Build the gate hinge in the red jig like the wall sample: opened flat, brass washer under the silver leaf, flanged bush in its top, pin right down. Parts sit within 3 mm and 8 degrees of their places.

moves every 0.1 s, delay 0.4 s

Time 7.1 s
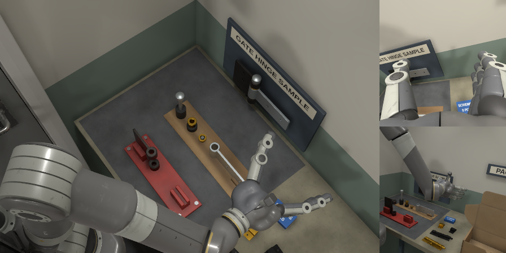C564 R555745343573515567560532427152t500408676i530590678m500590678r470590678e443658306

hold
Ri500503499r500503499
Ri500513494r500513494
Ri500520490r500520490
Ri500528483r500528483
Ri500522485r500522485
Ri500512491r500512491
Ri500506495r500506495
Ri500503497r500503497
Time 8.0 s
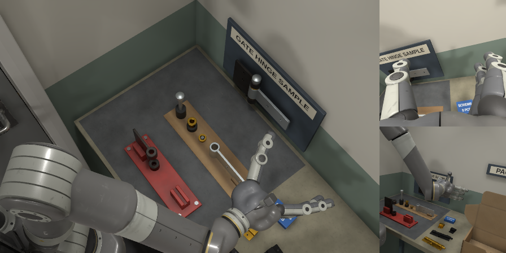C564 R555745343573515567560532427152t500408676i530606671m500590678r470606671e443658306

Rt500501500m500499500
R498501501499498500500t500509500i500502498m500491500r500502498
R495502503498495499500t500512500m500488500
R492503506496491498500t500511499m500489499
R489505508494487498500t500509499m500490499
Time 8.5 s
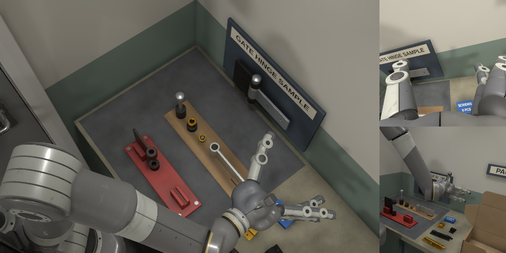C564 R555745343573515567560532427152t500408676i530622660m500590678r470622660e443658306

R486506510493485498500t500508500m500489500
R485506510493484497500t500507500m500488500
R485506511493484497500t500507500m500488500
R485506511493484497500t500507500m500488500
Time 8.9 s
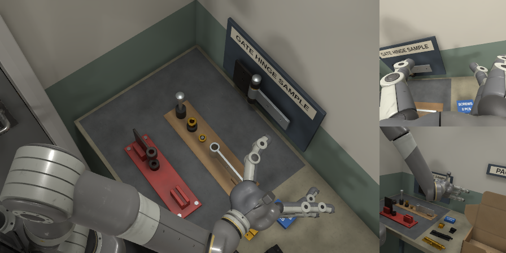C564 R551746345564518574570526433131t500421676i530622660m500575678r470622660e444658305

R485506511492484497500t500507500m500488500
R485506511492483498500t500508499m500488500
R485505511493483498500t500509500m500488500
R485505511493484497500t500509500m500488500
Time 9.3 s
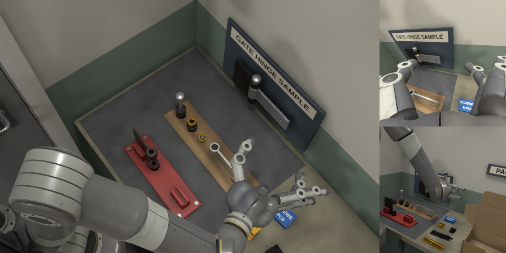C564 R544749350546524585585516450109t500429676i530622660m500561678r470622660e448659305

R485505512493484497500t500510500m500488500
R486506512492484497500t500510500m500488500
R486506511492484498500t500510500m500488500
R485505511493484498500t500509500m500488500
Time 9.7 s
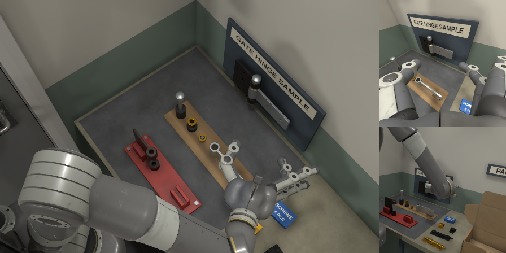C564 R537752355525533591595507471086t500438676i530622660m500547678r470622660e450660305

R485505512493484497500t500511500m500495500
R486506512492484497500t500512500m500495500
R486506512492484497500t500512500
R487506512493484497500t500512500
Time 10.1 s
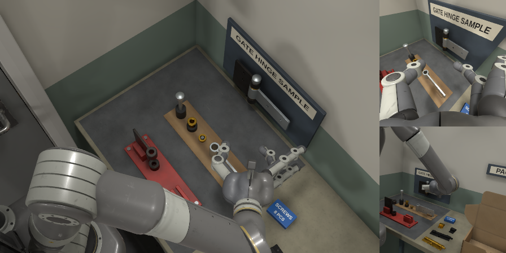C564 R530755360504543590600501495061t500448676i530622660m500532678r470622660e452661306

R488506511493484498500t500513500
R489506510492484498500t500506499i500502498m500491498r500502498
R490507510492484497500t500519494i500499500m500470488r500499500
R491507510493484497500t500506498i500503497m500494498r500503497
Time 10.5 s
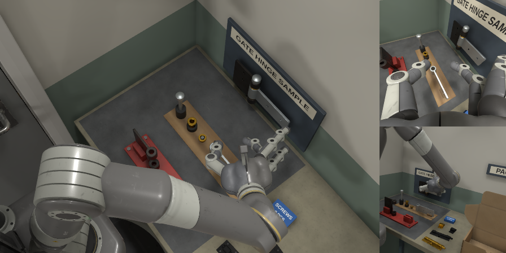C564 R523758365485553583598497519043t500461676i530622660m500528678r470622660e455661308

R493507510493484497500t500501501m500510503
R494506508493485497500i500508493r500508493
R491511511495489498500t500496502i500505496r500505496
R487519515497494499500i500504496r500504496
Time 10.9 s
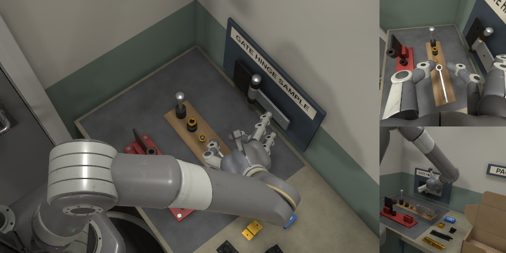C564 R518761369468563571590497543010t500476673i530619662m500509672r470619662e458662310

R486525517i500501499m500501500r500501499
R488528517
R492529515
R495530514
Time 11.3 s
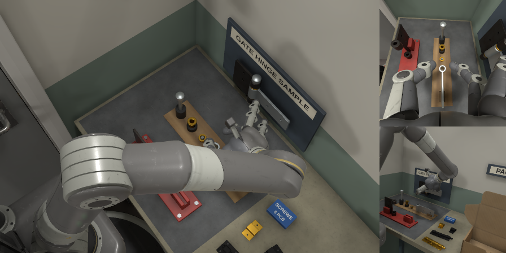C564 R514767374459569559581498558032t500472676i530624658m500527678r470624658e462664313

R497528512
R499525509
R500517507
R500510504
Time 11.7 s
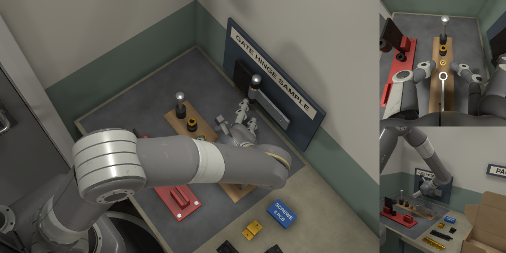C564 R510778380459569559581498559032t500471676i530625657m500527678r470625657e466666315

R499505502
hold
R500501500
hold
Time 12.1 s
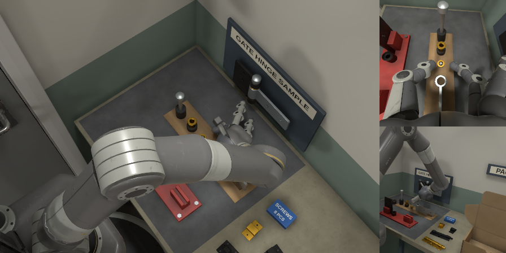C564 R510788384459569559581498558032t500471676i530625657m500527678r470625657e473670318

hold
hold
hold
R498505502
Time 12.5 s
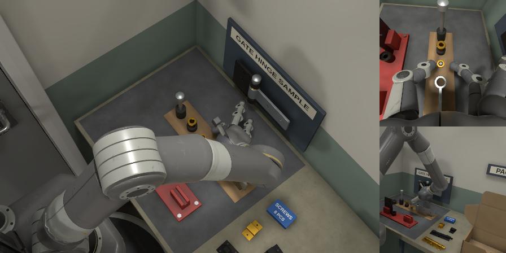C564 R509789385459570559581498558032t500471676i530625657m500527678r470625657e473670318

R496510503
R495513504
R494513503
R495512503
R497510503
R499509502
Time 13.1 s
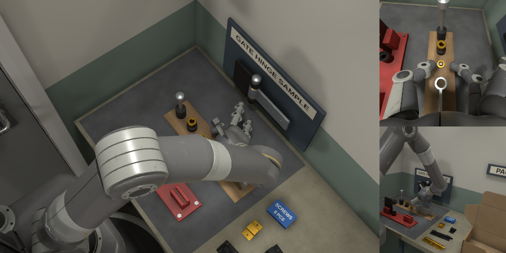C564 R508791385459569559581498558032t500471676i530625657m500527678r470625657e475671319

R499507501t500504500m500496500
R499505501t500505500m500495500
R500503500
R500501500t500505500m500495500
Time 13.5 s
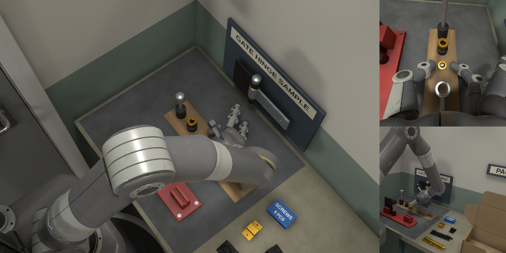C564 R507797387459569559581498558032t500471676i530625657m500527678r470625657e477673320

Rt500505500m500495500
Rt500505500m500495500
Rt500501499m500498499
Rt500504498i500497503m500494497r500497503
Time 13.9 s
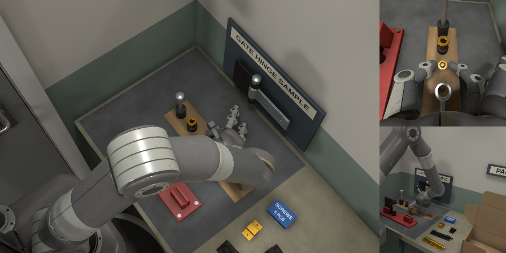C564 R506798387459569559581498558024t500475676i530625657m500522678r470625657e478673320

Rt500505498i500493506m500493497r500493506
Ri500493506r500493506
Ri500492506r500492506
Ri500492506r500492506
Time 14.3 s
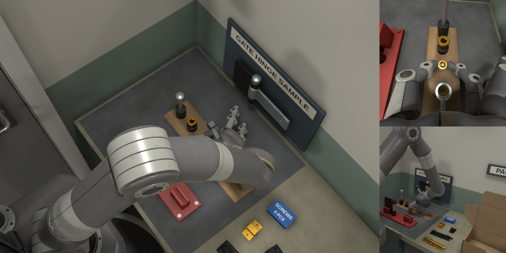C564 R506798387459569559581498558020t500476676i530625657m500520678r470625657e478673320

Ri500492506r500492506
R500500500i500492505r500492506
R500495500
R499489500i500495503r500494504
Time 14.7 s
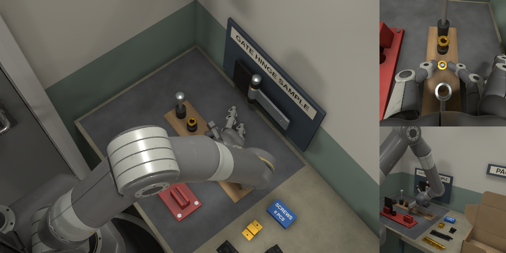C564 R506798387459569559581498558019t500477676i530616664m500519677r470617663e478673320

R499481500i500494503
R499475499t500504499m500496499
R495470495t500503499i500500499m500497499
R488469489i500505497r500501499
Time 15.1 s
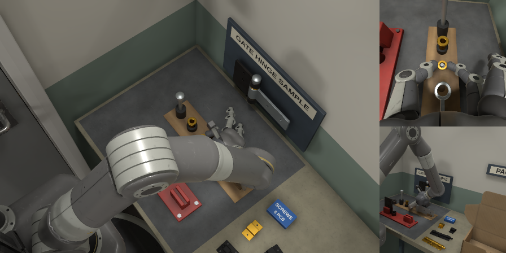C564 R506797387460570559581497558019t500477676i530607670m500519677r470610669e476672320

R478479479i500506497
R470492471i500505498
R467499468i500502499m500495499
R466500468t500504499i500499500m500494498r500499500
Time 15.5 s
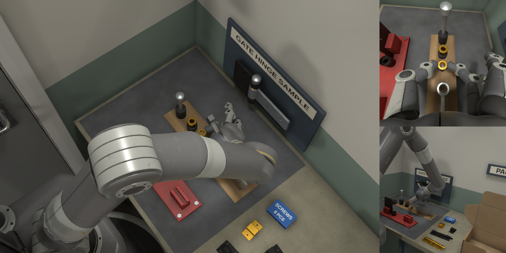C564 R505787386460570559581498558019t500477676i530602672m500520678r470608670e470668318

R467501469i500498501r500497501
R469502471t500505499i500495503m500493498r500495503
R475507476i500495503r500495503
R482512483i500494503r500495503
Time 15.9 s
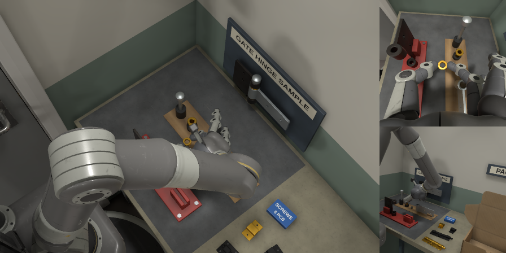C564 R492782373460570560582497558020t500477676i530609669m500520678r470609669e453661313

R489516490
R494517495t500503499m500494498
R498514497t500502499i500503499m500496499r500502499
R500508499i500506497r500505497
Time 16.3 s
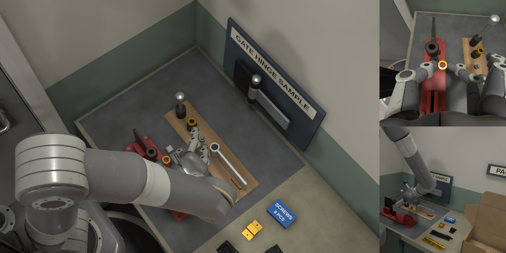C564 R480783362460570560582497558019t500477676i530605671m500520678r470604671e446659311

R500504500i500506497r500506496
R500502500i500505497r500506497
hold
hold
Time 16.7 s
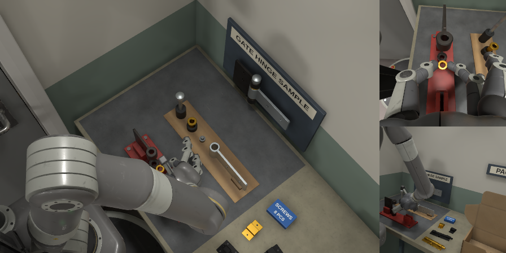C564 R477790359459569560581498558019t500477676i530603672m500520678r470602672e451660310

hold
Ri500501499r500501499
hold
hold
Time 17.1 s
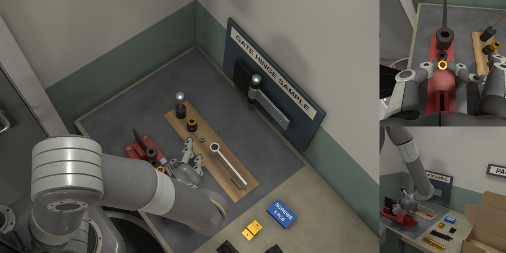C564 R477791359459570559581498558020t500477676i530609669m500520678r470610669e451660310

R496501506
R492501511
R490502513
R490502513500500501500
R493503509
R496503505
R498503501
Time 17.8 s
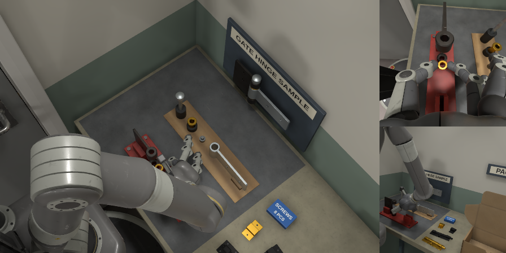C564 R475791362459570559581498558020t500477676i530610668m500520678r470610668e450660311

R500503500m500497499
R500503500t500501500m500499500
R500502500t500499500m500501500
Rt500498500m500502500
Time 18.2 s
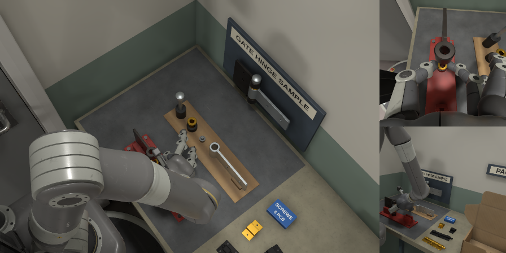C564 R472792366459569559581499558020t500477676i530610668m500520678r470610668e451660312

Rt500496500m500503500
R500501500t500496500m500504500
Rt500496500
Rt500498500i500502499r500502499
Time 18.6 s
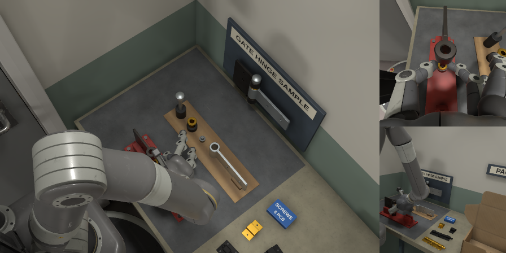C564 R472793366459569559581499558022t500476676i530610668m500521678r470610668e452660312

Ri500508494r500508495
Ri500511492r500510492
Ri500511492r500509492
Ri500508494r500507494
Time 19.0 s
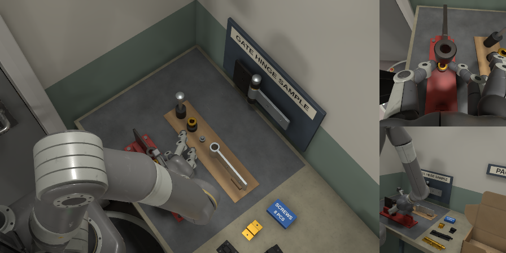C564 R472794366459569559581499558030t500472676i530610668m500525678r470611668e452660312

hold
R500499500t500497500i500501499m500503500r500503498
R502494498i500501499
R504488494i500502498
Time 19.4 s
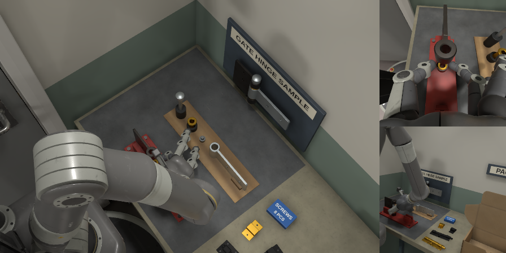C564 R472794366459569559581499558030t500472676i530622659m500526678r470620660e452660312

R510482487
R516480484i500503497
R524481494502500501500
R529484508503500502500
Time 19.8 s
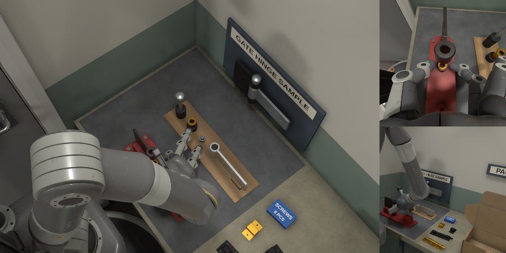C564 R473791365459569559581498558035t500469676i530623659m500528678r470625657e449660312

R531490522504500503500
R530494532504500503500
R530495536504500503500
R530495536505500502500
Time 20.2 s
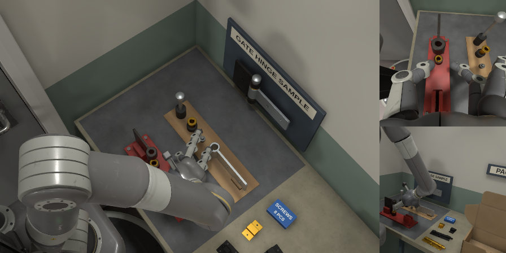C564 R483782362458568561582498558036t500469676i530622659m500528678r470625657e449660311

R527497534505501502500
R523500532505501503500
R515506527
R507512521502501500500
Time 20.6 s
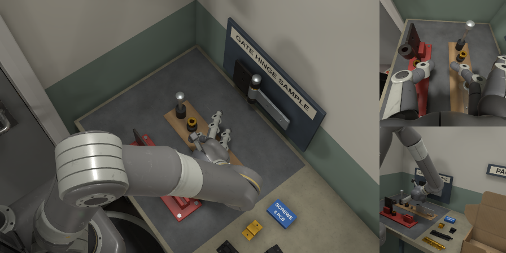C564 R496780377455562564581498559036t500469676i530622659m500528678r470625657e463664314

R499515516
R496515511
R496512507
R497507503
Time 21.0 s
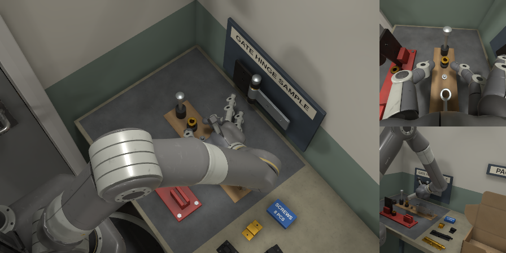C564 R503782389453557567581498558036t500469676i530622659m500528678r470625657e473670318

R498503501
R499501501
hold
hold
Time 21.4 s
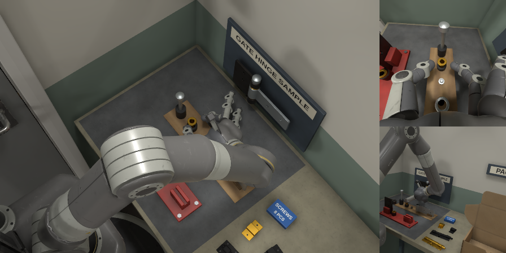C564 R502787393454557568582498558036t500469676i530622659m500528678r470625657e476672319

hold
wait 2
R498505503
R496509506
R495510507
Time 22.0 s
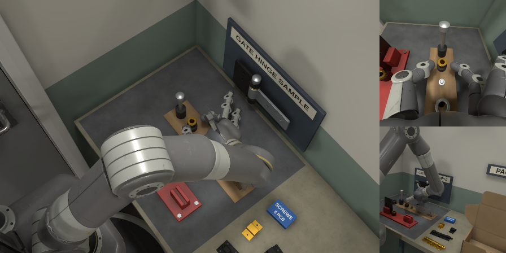C564 R501787393454557568582497558036t500469676i530622659m500528678r470625657e476672320

R495508506t500505500i500502498m500495500
R497505504m500494500
R498503503t500505500m500494500
Rt500505500i500503497m500494500
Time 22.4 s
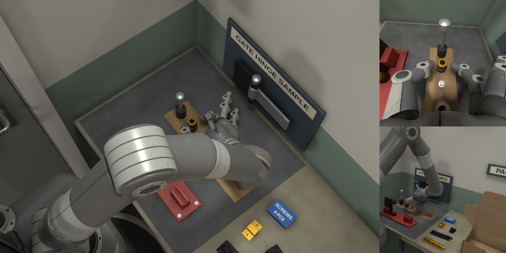C564 R500791395454557568582498558036t500469676i530622659m500528678r470625657e478673321

Rt500505500m500494500
R500500500t500501500m500498500
Rt500503499i500503498m500494498r500499501
Rt500506498i500499501m500490496r500495504
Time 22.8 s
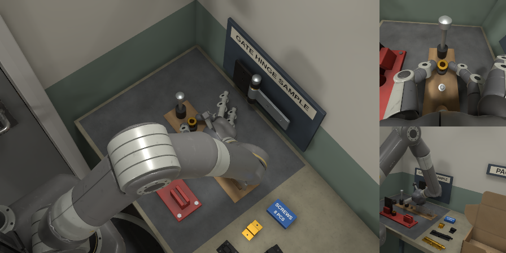C564 R499792397454557568582497558025t500474676i530621660m500523679r470625657e478674322

Ri500494505r500491508
Rt500507498i500492506m500489497
Ri500491507m500490497r500492506
Ri500492505r500492506
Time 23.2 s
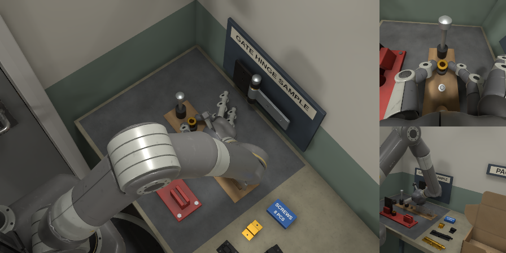C564 R499792397454557568582497558023t500475676i530622660m500521679r470623659e478674322

Ri500492505r500492506
R500499500i500493505r500492505
R500493500i500492505r500496502
R500486500
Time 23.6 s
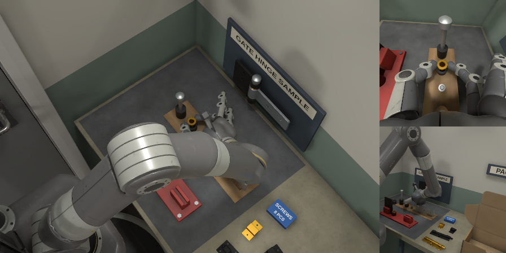C564 R499792397454557568582497558022t500475676i530613666m500521678r470614666e478674322

R500479500i500499500r500496502
R500474499i500499500r500494503
R505472493i500498501r500493504
R511473486
